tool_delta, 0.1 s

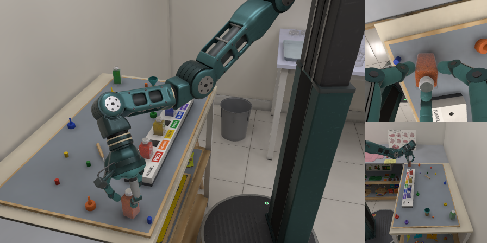R -143 627 625, -1 100 0, -54 0 84, 39, tips 0 -28 153, 24 14 153, -24 14 153. Base. Camera 706, 0 54 84, 100 1 0

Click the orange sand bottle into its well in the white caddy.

R501500471500500500482t500517493i482490491m518490491 B500500500
